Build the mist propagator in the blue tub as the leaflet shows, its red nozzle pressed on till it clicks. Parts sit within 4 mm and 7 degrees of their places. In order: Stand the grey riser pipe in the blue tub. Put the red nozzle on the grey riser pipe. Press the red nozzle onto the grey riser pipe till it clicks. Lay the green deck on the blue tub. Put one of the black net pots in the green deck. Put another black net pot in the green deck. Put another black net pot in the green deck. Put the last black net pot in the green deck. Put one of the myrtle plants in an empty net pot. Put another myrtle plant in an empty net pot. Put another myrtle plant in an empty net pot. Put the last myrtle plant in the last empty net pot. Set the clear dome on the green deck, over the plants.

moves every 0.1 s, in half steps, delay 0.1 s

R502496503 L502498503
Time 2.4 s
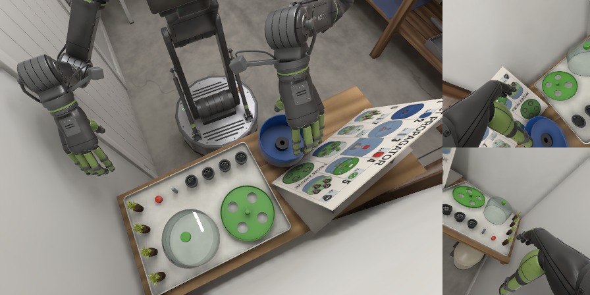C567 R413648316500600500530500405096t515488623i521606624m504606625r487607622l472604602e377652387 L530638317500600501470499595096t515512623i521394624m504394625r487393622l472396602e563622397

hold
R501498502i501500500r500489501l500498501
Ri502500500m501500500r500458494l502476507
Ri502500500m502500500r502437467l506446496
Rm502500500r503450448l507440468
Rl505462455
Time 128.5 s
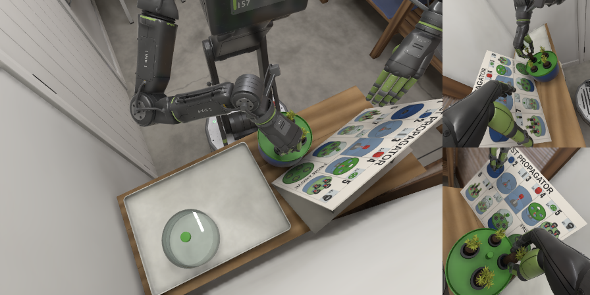C567 R531669321500600500584500446018t515528624i523562625m507562625r490541561l479540555e441649346 L596649352500600500563501578096t515512623i521394624m504394625r487393622l472396602e648611435

R497530502
R498526501
R498518501t500504499i500498500
R498508501t500501500i500499500m500499500
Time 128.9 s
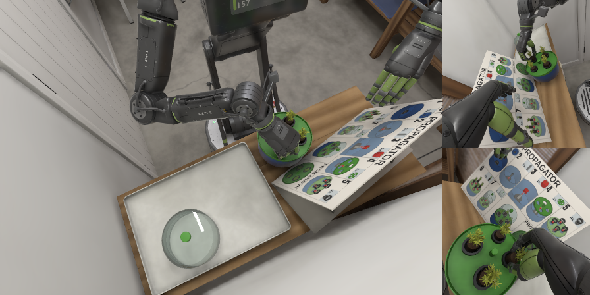C567 R531675321500600500584500446018t515528624i523562625m507562625r490541561l479540555e440652348 L596649352500600500563501578096t515512623i521394624m504394625r487393622l472396602e648611435

R497502502t500499500i500501500m500501500
Rt500497500i500504500m500504500
Rt500495500i500506500m500506500
Rt500494500i500509500m500510500r500500502l500500502
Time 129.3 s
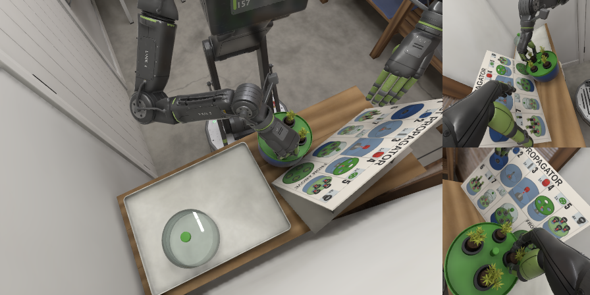C567 R531677321500600500584500446021t515526625i524562625m506562625r490541561l479540555e440652349 L596649352500600500563501578096t515512623i521394624m504394625r487393622l472396602e648612435

Rt500498500i500509500m500509500r500499503l500499502
Ri500504500m500508501r500499503l500499503
Ri500500501m500503501r500500502l500500502
Ri500499500m500498500r500500502l500500502
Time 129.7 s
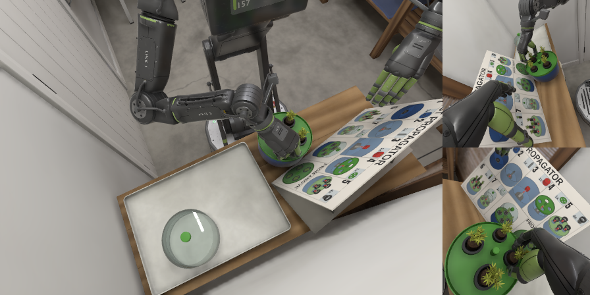C567 R531677321500600500584500446035t515522625i524572625m507573625r490540564l479539558e440652349 L596649352500600500563501578096t515512623i521394624m504394625r487393622l472396602e648612435

Ri500499500
hold
Rm500499500
hold
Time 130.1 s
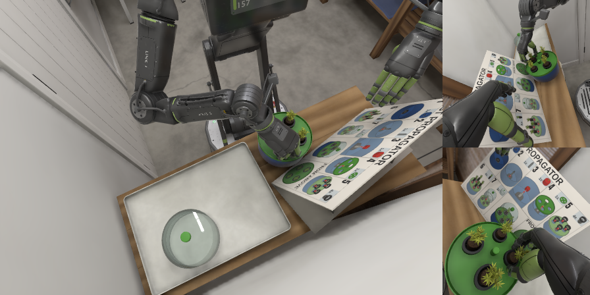C567 R531677321500600500584500446033t515523625i524571626m507571625r490540566l478539559e440652349 L596649352500600500563501578096t515512623i521394624m504394625r487393622l472396602e648611435

R498492501
R498480501
R498460501
R498438501e508474474
R497428502t500499500i500502500m500502500
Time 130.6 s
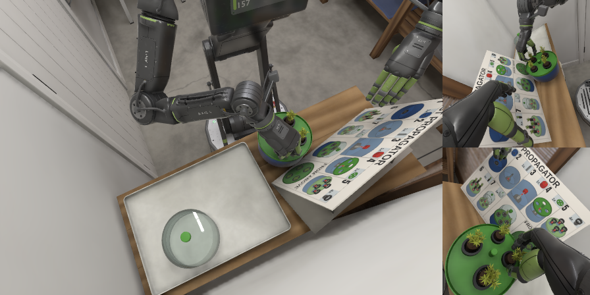C567 R531673321500600500584500446033t515523625i524571626m506571625r490540566l478539560e440651347 L596649352500600500563501578096t515512623i521394624m504394625r487393622l472396602e648611435

R494434499
R484450489500502500500
R463468471500508500500t500499500
R442482451500514500500
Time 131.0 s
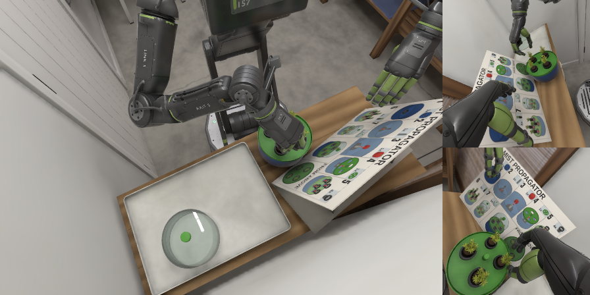C567 R530659320500600500584500445036t515522625i524572626m507573625r490540566l478539560e442645342 L596649352500600500563501578096t515512623i521394624m504394625r487393622l472396602e648611435

R426490437500518500500
R419494433500520500500
R417498431500520500500
R416500429498520501500
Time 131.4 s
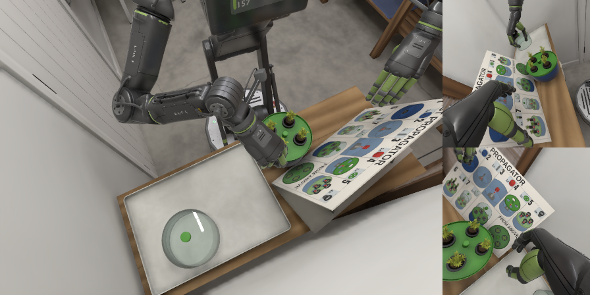C567 R516657307500600500576500435036t515521625i524573626m507573625r490540566l478539560e431641344 L596649352500600500563501578096t515512623i521394624m504394625r487393622l472396602e648611435

R416502429498520501500
R416504429500520500500
R419504430500520500500
R419504430500522500500
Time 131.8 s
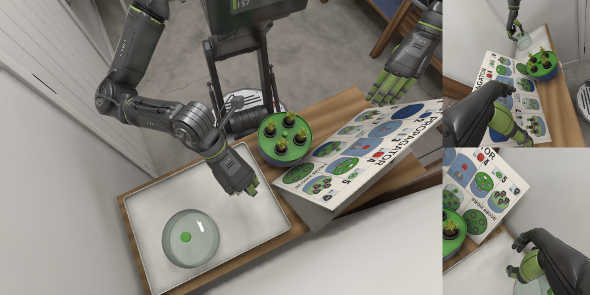C567 R498657292500600500566500425036t515521625i524573626m507573625r490540566l478539560e422637347 L596649352500600500563501578096t515512623i521394624m504394625r487393622l472396602e648611435

R417506431498522501500
R417508431498520501500
R419508430498520501500
R423508432498520501500
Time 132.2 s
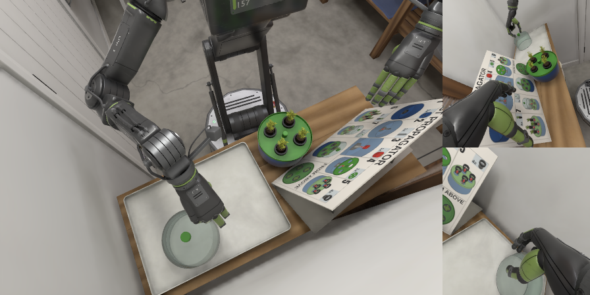C567 R483659278500600500555500416036t515521625i524573626m507573625r490540566l478539560e417634349 L596649352500600500563500578096t515512623i521394624m504394625r487393622l472396602e648611435

R427510439498518501500
R441510450500514500500
R462510469500510500500
R480508487498506501500
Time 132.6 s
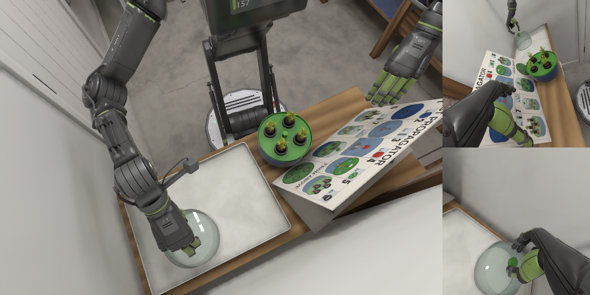C567 R465662263500600501542501409036t515521625i524573626m507573625r490540566l478539560e417632347 L596649352500600500563500578096t515512623i521394624m504394625r487393622l472396602e648611435

R492502495
hold
hold
hold
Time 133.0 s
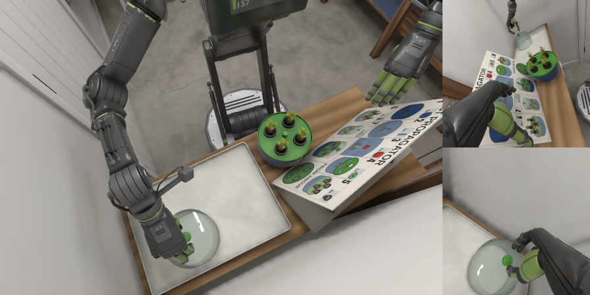C567 R463663260500600500539500408036t515521625i524573626m507573625r490540566l478539560e418632347 L596649352500600500563500578096t515512623i521394624m504394625r487393622l472396602e648611436

R499498503
hold
R500498504
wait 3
R499504503
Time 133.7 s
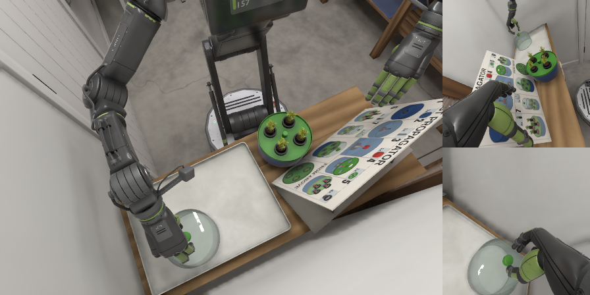C567 R463663261500600500539500408036t515521625i524573626m507573625r490540566l478539560e417633347 L596649352500600500563500578096t515512623i521394624m504394625r487393622l472396602e648611436

R499512503
R498522501
R498528501499500498500
R499526503
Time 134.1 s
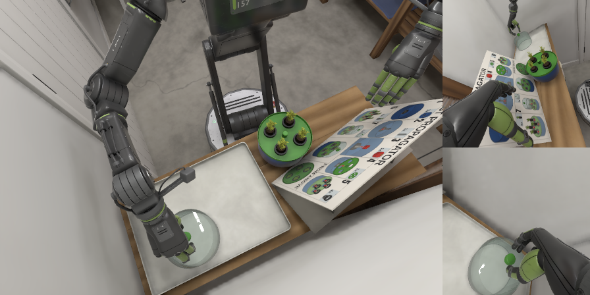C567 R463667260500600500539500408036t515521625i524573626m507573625r490540566l478539560e418634348 L596649352500600500563500578096t515512623i521394624m504394625r487393622l472396602e648611436

R499516503
R499506503
hold
hold
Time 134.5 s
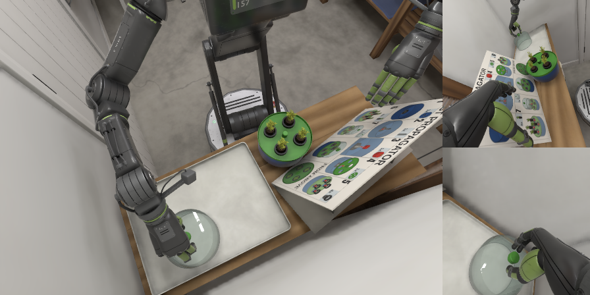C567 R463670261500600500539500408036t515521625i524573626m507573625r490540566l478539560e418635349 L596649352500600500563500578096t515512623i521394624m504394625r487393622l472396602e648611436

Rt500506500i500494500m500495500
hold
Rt500506500i500494500m500495500
Rt500505500i500494500m500495500
Rt500505500i500494500m500495500
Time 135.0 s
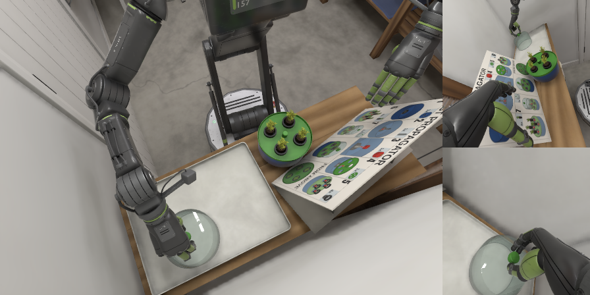C567 R463670261500600500539500408025t515527625i524567626m506568625r490540566l478539560e417635349 L596649352500600500563500578096t515512623i521394624m504394625r487393622l472396602e648611436

Rt500502500i500494500m500495500
Rt500500499i500499500m500497500
Rt500507498i499497499m500498499l501500499
Rt501510498i499497499r500500497l501500497
Ri500496499
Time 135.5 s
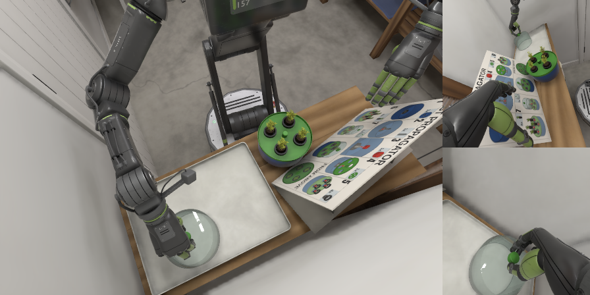C567 R463670261500600500539500408020t515528625i524563626m507563626r490540566l479539559e417635349 L596649352500600500563500578096t515512623i521394624m504394625r487393622l472396602e648611436

Rt501508499r500500497l500500497
Rt501507498m500497499r500500497l500500498
Rl500501498
R501496502
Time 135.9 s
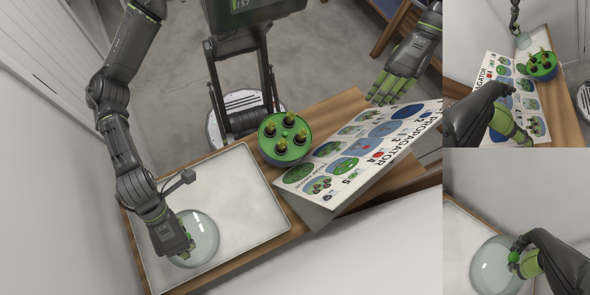C567 R463670261500600500539500408019t515529625i524563626m507564625r490540561l479539555e417635349 L596649352500600500563500578096t515512623i521394624m504394625r487393622l472396602e648611435

R502486503r500501499l500501499
R504470507
R518448522500496500500
R538432538500494500500r499501499l500500499
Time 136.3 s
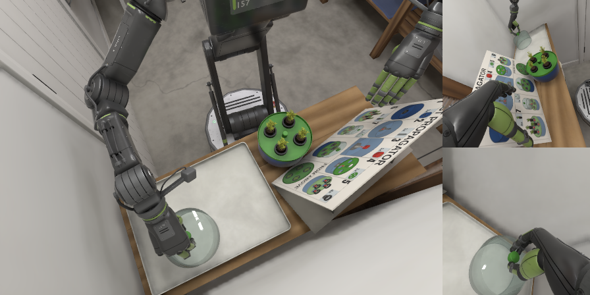C567 R464666262500600500540500408019t515529624i525563626m507564625r490541560l478540554e417634349 L596649352500600500563500578096t515512623i521394624m504394625r487393622l472396602e648611435

R553428552500492500500
R561432561500490500500
R567436567500488500500
R569440570502488499500
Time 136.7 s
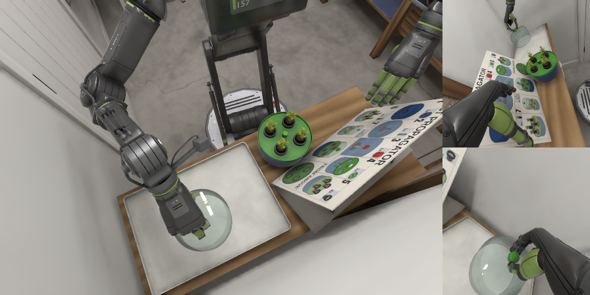C567 R475652273500600499546499411019t515529624i525563626m507564625r490541559l478540553e416632348 L596649352500600500563500578096t515512623i521394624m504394625r487393622l472396602e648611436

R570444572502488499500
R572446571500488500500e524488474
R573448572500488500500
R573450572503488501500
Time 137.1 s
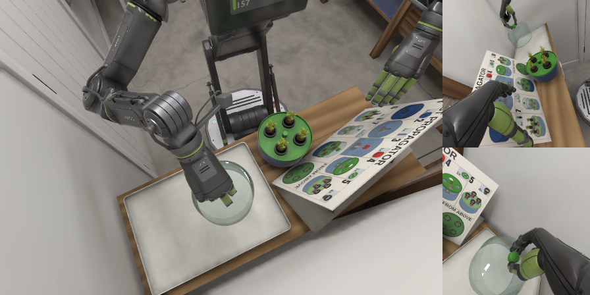C567 R491640288500600499553499415019t515529624i525563626m507564625r490541559l478540553e420630344 L596649352500600500563500578096t515512623i521394624m504394625r487393622l472396602e648611435

R573452572502488499500
R573456572502488499500
R574458574500488500500
R575460576500488500500i498495498e553462460
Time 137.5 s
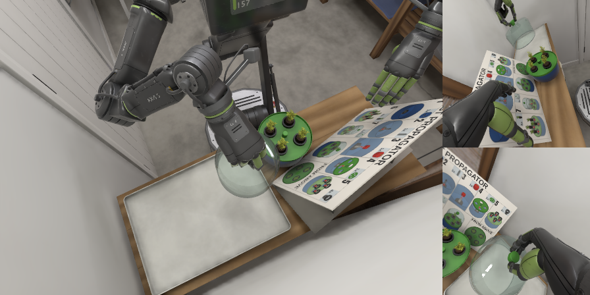C567 R507631304500600500560500420019t515529624i525563626m507564625r490541559l478540553e430628336 L596649352500600500563500578096t515512623i521394624m504394625r487393622l472396602e648611435

R576464578502488499500e544442461
R573472577502486499500e549438465
R574484579502486499500e557448470
R573498577502488499500e560456475
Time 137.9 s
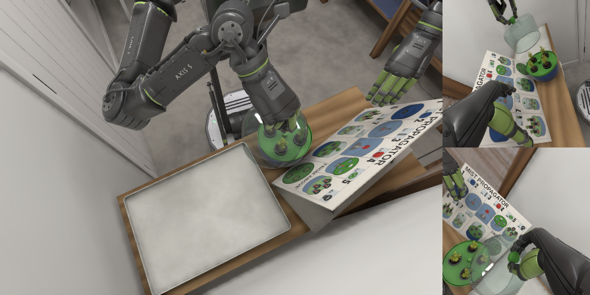C567 R524624320500600500568500427019t515529624i523563626m507564625r490541559l478540553e441618328 L596649352500600500563500578096t515512623i521394624m504394625r487393622l472396602e648611435

R559528562500490500500e545486486
R539558544500492500500
R518580522
R502584508
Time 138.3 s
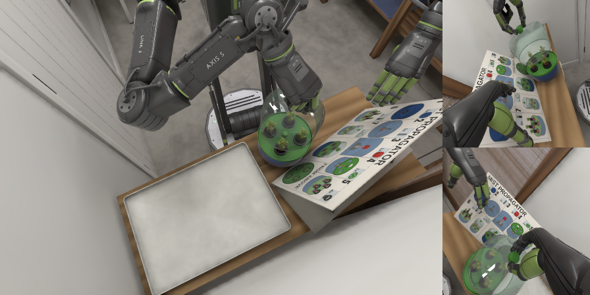C567 R536633332499600500573500431019t515529624i523563626m507564625r490541559l478540553e451615325 L597649352500600500563501578096t515512623i521394624m504394625r487393622l472396602e648611435

R496564500
R497540502
R498516504
hold
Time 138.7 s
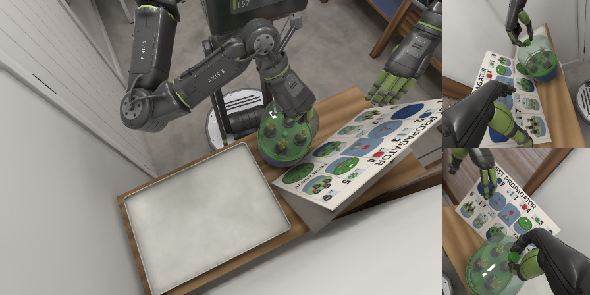C567 R536646332500600500573500431019t515529624i523563626m507564625r490541559l478540553e449624328 L596649352500600500563500578096t515512623i521394624m504394625r487393622l472396602e648611435

R498498501
hold
hold
hold
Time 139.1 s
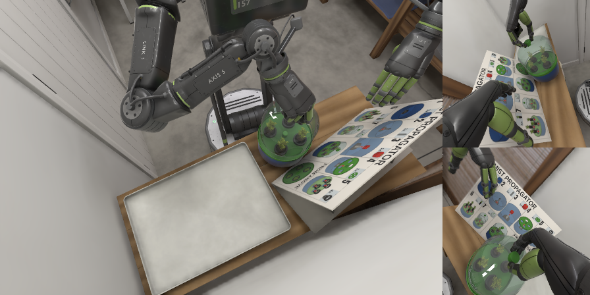C567 R536646332500600500573500431019t515529624i523563626m507564625r490541559l478540553e449624328 L596649352500600500563500578096t515512623i521394624m504394625r487393622l472396602e648611435

R496498500
hold
hold
R497496502
hold
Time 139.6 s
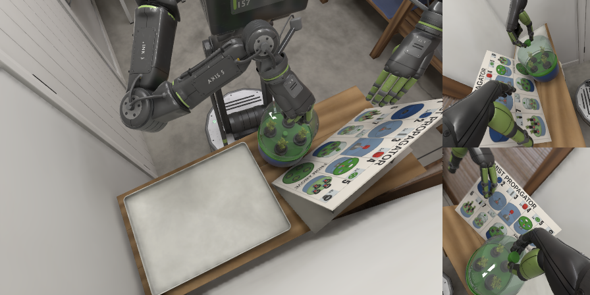C567 R536646332500600500573500431019t515529624i523563626m507564625r490541559l478540553e448624328 L596649352500600500563501578096t515512623i521394624m504394625r487393622l472396602e648611435

hold
R496504500
R494512499
R496516500
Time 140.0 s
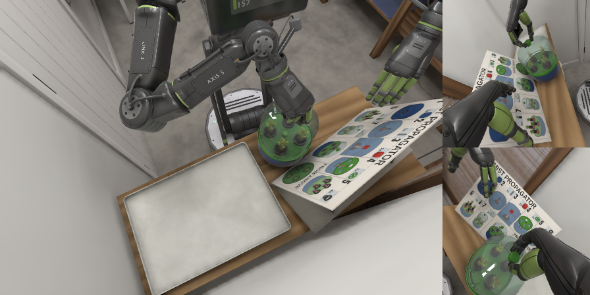C567 R535647331500600500573500431019t515529624i523563626m507564625r490541559l478540553e448624328 L596649352500600500563501578096t515512623i521394624m504394625r487393622l472396602e648611435

R498514501
R498512501
R497510502
R497506502
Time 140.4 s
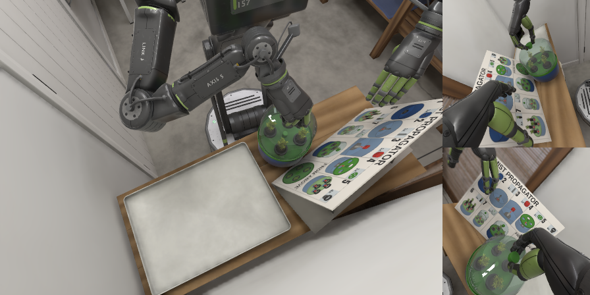C567 R535650331499600500573500431019t515529624i523563626m507564625r490541559l478540553e447626329 L596649352500600500563501578096t515512623i521394624m504394625r487393622l472396602e648611435

hold
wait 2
Rt501503499i500498499m500498499
Rt499500500i500499500m500499500
Rt500498500i500502500m500502500
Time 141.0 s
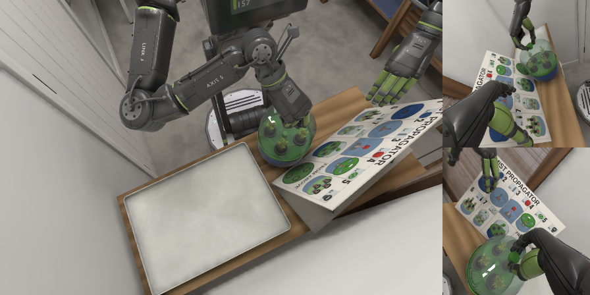C567 R535651331500600500573500431020t515529624i523563625m507564625r490541559l478540553e446627330 L596649352500600500563501578096t515512623i521394624m504394625r487393622l472396602e648611435

Rt500496500i500504500m500505500
Rt500496500i500505500m500505500
Ri500505500m500504500r500500501l500500501
Rt500499500i500503500r500500502l501499502
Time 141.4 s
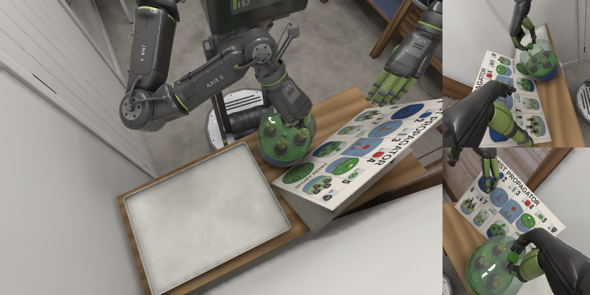C567 R535651331500600500573500431028t515525625i524567626m507568625r490541559l478540553e447627330 L596649352500600500563501578096t515512623i521394624m504394625r487393622l472396602e648611435

Ri500501500l501499504
R498492501r500500502l501499504
R498484501r500500502l500500504
R496470500t500491500i500510500m500510500r500500502l500500502
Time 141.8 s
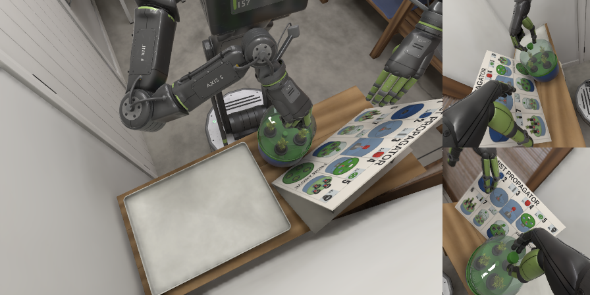C567 R535651331500600500573500431031t515524625i524570626m507570625r490541562l479539557e447627330 L596649352500600500563501578096t515512623i521394624m504394625r487393622l472396602e648611435

R490456499500502500500r500500502
R471452492500508500500t500492500r500500502
R443456484500514500500
R421466476500520500500e434472510
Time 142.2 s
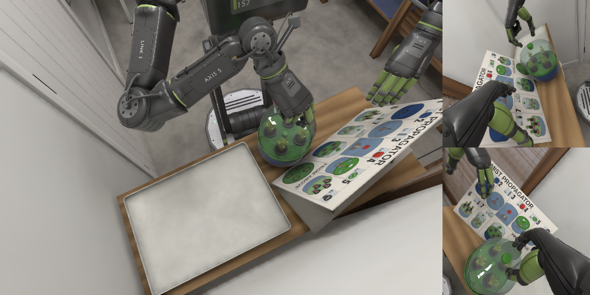C567 R533643330500600500571500429048t515516625i524579626m507579625r490541564l478539559e446622328 L596649352500600500563501578096t515512623i521394624m504394625r487393622l472396602e648611435

R410476473500522500500r500499501l500500501
R413486474500522500500
R423494477500520500500
R442500482500516500500l501500500
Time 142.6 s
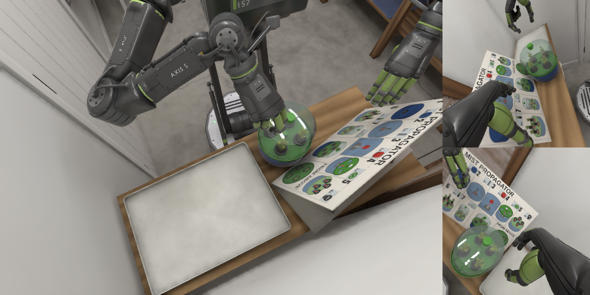C567 R515637325500600500559500419050t515514625i524580626m507579625r490540566l478539560e430618332 L596649352500600500563501578096t515512623i521394624m504394625r487393622l472396602e648611435

R463506490500510500500
R482506497
R493504500
hold
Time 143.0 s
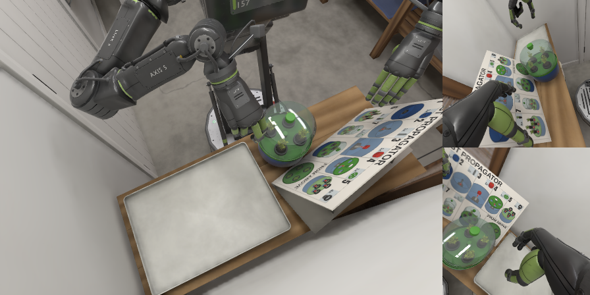C567 R507638322500600500552500415051t515514625i524580626m507579625r490540566l479539560e422618337 L596649352500600500563500578096t515512623i521394624m504394625r487393622l472396602e648611435

hold
hold
hold
hold
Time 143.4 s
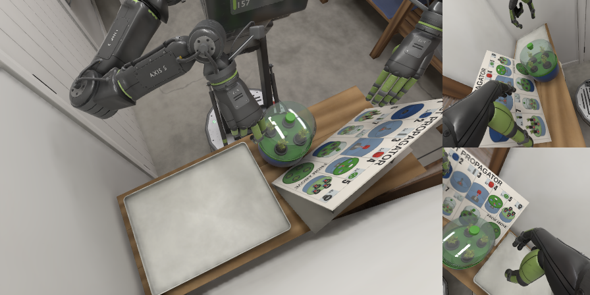C567 R507639322500600500552500415051t515514625i524580626m507579625r490540566l479539560e422618337 L596649352500600500563500578096t515512623i521394624m504394625r487393622l472396602e648611435

hold
hold
hold
hold
